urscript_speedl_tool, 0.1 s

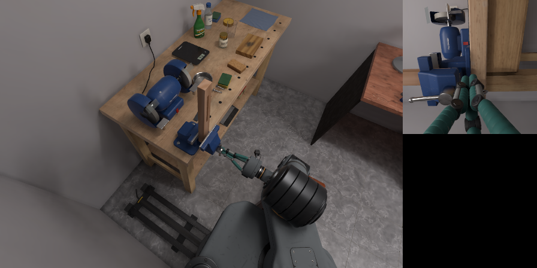R 103 886 421, -84 -3 55, 34 76 56, 2. Base. Camera 1765, 0 87 50, 100 0 0

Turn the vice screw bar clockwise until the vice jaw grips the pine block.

speedl(in_tool([-0.104, -0.086, 0.005, 0.00, 0.00, 0.00]), a=5)
rq_move(255)
set_base([0.000, 0.000, 0.00])
